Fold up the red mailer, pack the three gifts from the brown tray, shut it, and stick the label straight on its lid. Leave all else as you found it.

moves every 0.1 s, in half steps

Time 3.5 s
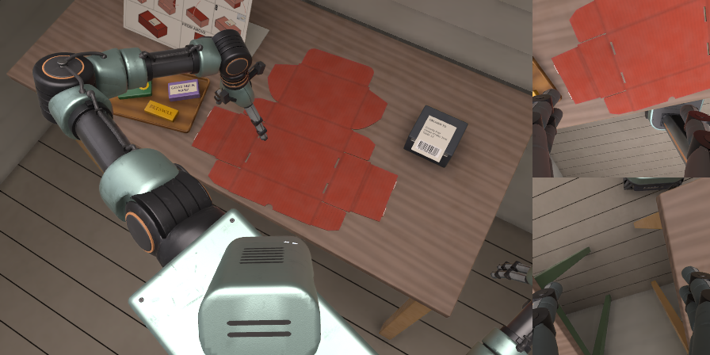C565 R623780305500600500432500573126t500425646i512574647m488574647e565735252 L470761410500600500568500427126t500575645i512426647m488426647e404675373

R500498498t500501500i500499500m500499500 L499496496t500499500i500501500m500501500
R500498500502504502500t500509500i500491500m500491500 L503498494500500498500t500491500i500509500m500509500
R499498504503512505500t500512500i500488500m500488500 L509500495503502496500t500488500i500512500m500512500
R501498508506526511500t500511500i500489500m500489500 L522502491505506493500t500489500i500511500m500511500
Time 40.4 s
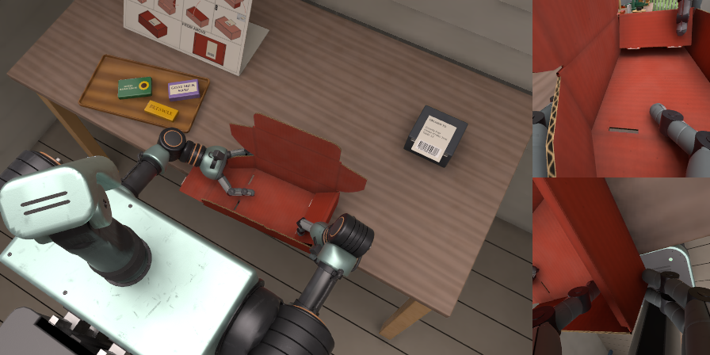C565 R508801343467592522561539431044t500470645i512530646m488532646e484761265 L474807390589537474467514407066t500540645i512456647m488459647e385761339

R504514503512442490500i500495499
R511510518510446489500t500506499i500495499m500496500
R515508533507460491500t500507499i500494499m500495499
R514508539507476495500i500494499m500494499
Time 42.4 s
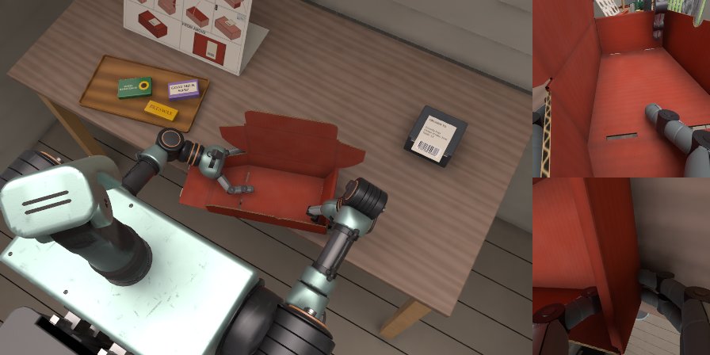C565 R517804357466594510588535468024t500485642i512525645m488528645e495760284 L473807391590537477470515406065t500535644i512451646m488455647e383761339

R499504510
R499504508505496507500t500510495i500485496
R503504507506496511500t500510495m500485496
R505504507509498518500t500511495i500485496m500485496
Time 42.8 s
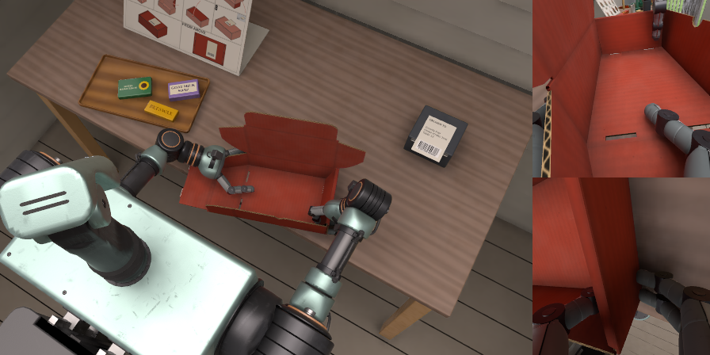C565 R518804357464593511587538469022t500485642i512523645m488526645e498761283 L473807391590536477470516406065t500534644i512451646m488455647e384761339

R505504505513498524500t500516493i500481495m500481495
R505504505512498530500t500518492m500482496
R505502505511498532500t500520490
R501502506512498528500t500520490m500483496
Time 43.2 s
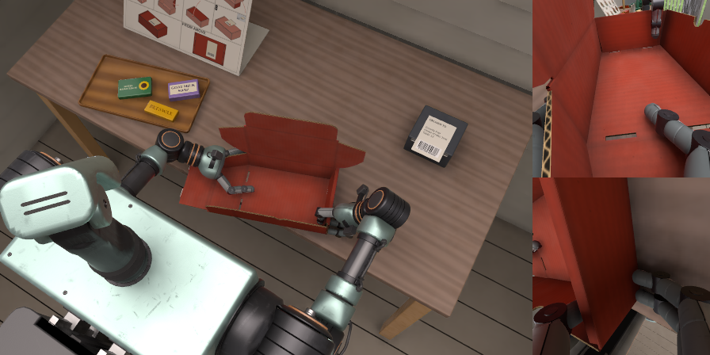C565 R519804356448584517579555472016t500488642i512520644m488523644e507760280 L473807391590536477470516406064t500534644i512451646m488455647e383761339

Ri500483494m500483495
Ri500481494m500481495
hold
Rt500518490i500480493m500480494
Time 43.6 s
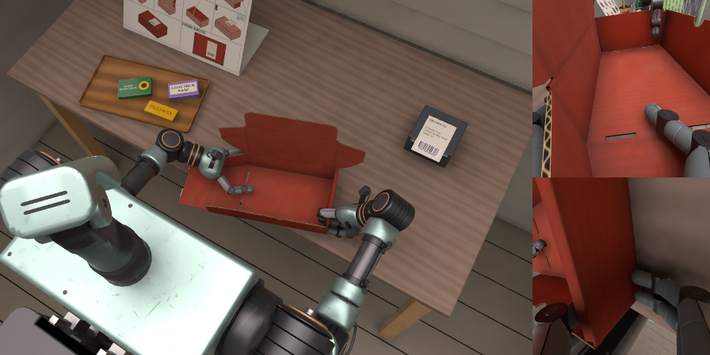C565 R520804356446582517578557473016t500488642i512519644m488522644e510760279 L473807391590536477470516406064t500534644i512451646m488455647e383761339

R493502507504500503500
R491502509501500492500
R489502508497500481500
R487504508494498475500
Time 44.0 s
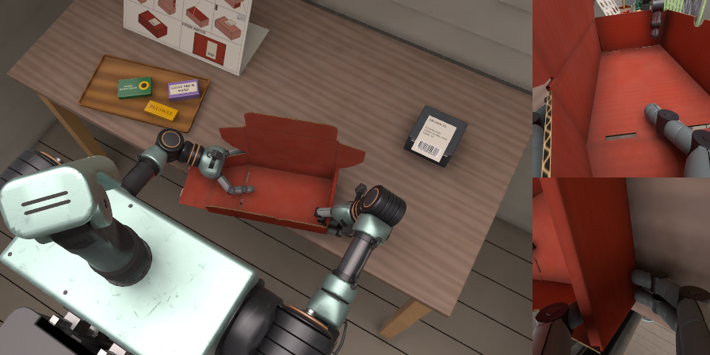C565 R519804356453587515582549471013t500490641i512519644m488522645e505761280 L473807391590536477470516406064t500534644i512451646m488455647e383761339

R489504508496498475500i500480492m500480493
R491504507498498486500t500515492
Rt500513493i500479492
R495504505505500509500m500479493
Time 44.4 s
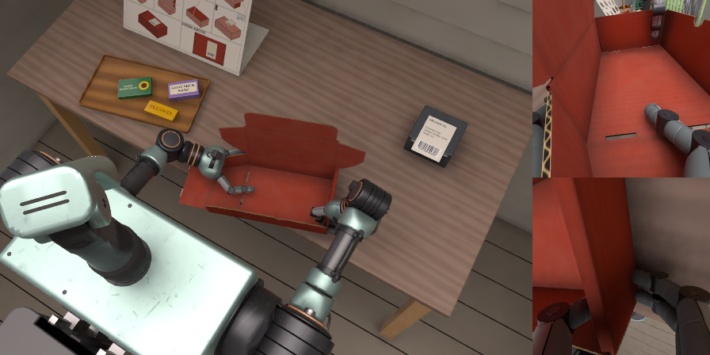C565 R519804357465593511588537470011t500492639i512519645m488521645e498761283 L473807391590536477470516406064t500534644i512451646m488455647e384761339

R497502506508500517500t500512494
R499502504510498526500
R499502504512498530500
R499502504511500532500
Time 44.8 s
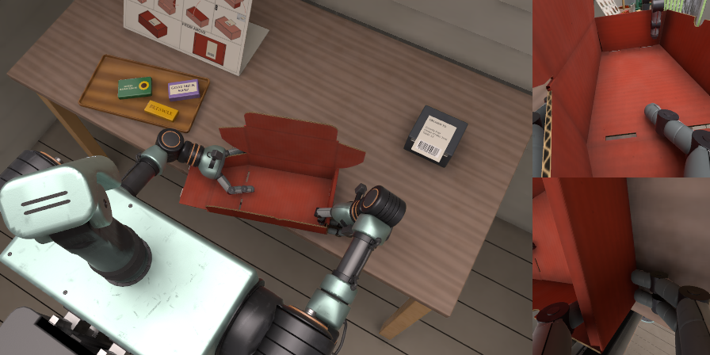C565 R519804356452586516581551472013t500489641i512518645m488521645e505761280 L473807391590536477470516406064t500534644i512451646m488454647e383761339

R497502506510500528500t500516491i500480492m500480493
Rt500516491m500482494
R493500507506500511500t500517490m500482494
hold
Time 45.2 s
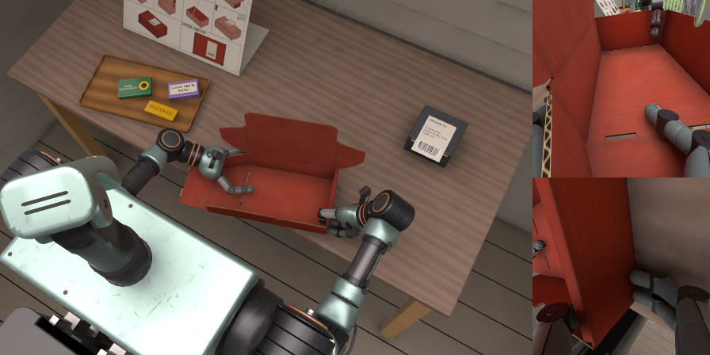C565 R520804356446582518578557473013t500489641i512518644m488520644e510760279 L473807391590536477470516406064t500534644i512451646m488455647e383761339

hold
R489500508500500498500
R486502510498500486500
R484502510495498477500
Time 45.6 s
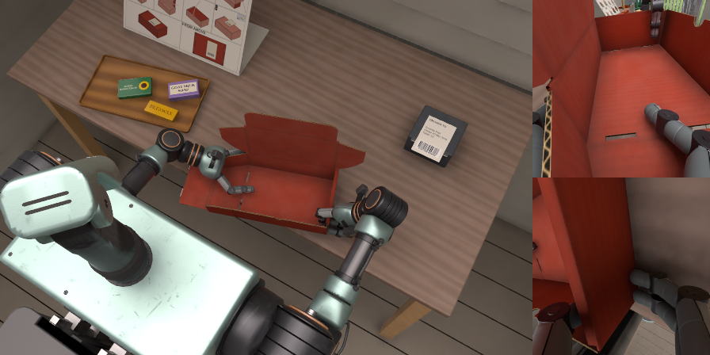C565 R520804356452586516582550471010t500491640i512517644m488520644e506761280 L473807391590537477470516406064t500534644i512451646m488454647e383761339

R484502510494498475500t500515491i500482493
R488502510496500483500
R491502509499500492500t500512493i500481493m500482493
Rt500511494m500481493
